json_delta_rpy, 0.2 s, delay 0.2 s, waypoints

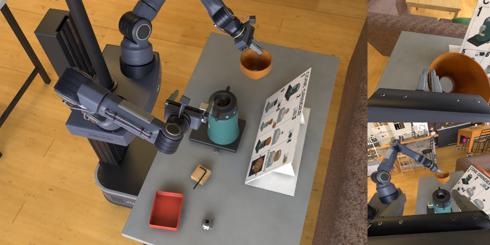R 435 -194 440, 4 92 -39, 99 -8 -9, 110. L 577 292 183, 71 0 -70, -1 -100 -1, 6. Base. Camera 714 -918 1503, -22 50 -84, 96 28 -9

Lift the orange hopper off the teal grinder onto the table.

{"right": {"position": {"x": -0.2, "y": 0.0, "z": 0.1}, "rotation": {"roll": 0.0, "pitch": -0.1, "yaw": 0.0}}, "left": {"position": {"x": 1.3, "y": 12.9, "z": -45.9}, "rotation": {"roll": 0.0, "pitch": 0.1, "yaw": 3.0}, "grip": 0.00}, "base": {"forward": 0.0, "left": 0.2, "turn_left": 0.0}}
